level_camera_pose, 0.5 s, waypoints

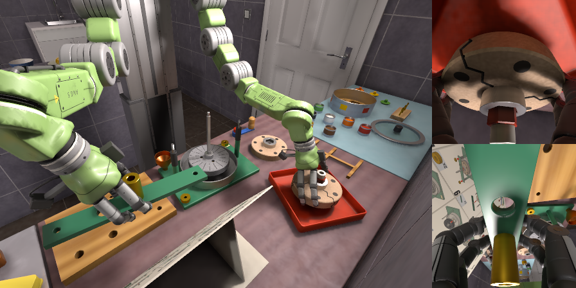R -156 347 278, 32 92 22, -56 -1 83, 26, tips 18 -22 145, 18 20 145, -18 27 146, -18 -26 146. L 332 538 499, 37 90 -23, 53 -1 85, 126, tips 18 77 143, 18 -79 142, -18 -80 142, -18 78 143. Base. Camera 590, 1 59 80, 100 -1 0
R461587319532592522444499583026t500500500i500500500m500500500r500500500 L583634375537590477553499585126t500500500i500500500m500500500r500500500 B500500500

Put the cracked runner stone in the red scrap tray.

R461586320532592522444500583011t500511496i501483494m501468485r501531486 L582641375537590477553500585125t499471507i502547508m502558507r502429502
